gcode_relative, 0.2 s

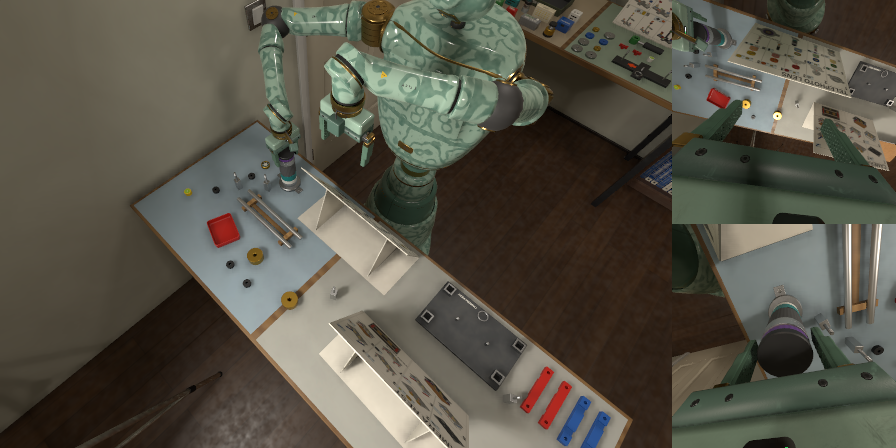R 403 -316 936, -1 1 -100, 100 -8 -1, 73. L 476 -2 1293, 0 0 -100, 0 100 0, 110. Base. Camera 924 343 1941, -38 -30 -87, -66 75 2

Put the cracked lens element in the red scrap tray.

T1 G91 G1 X0.0 Y-0.4 Z25.9
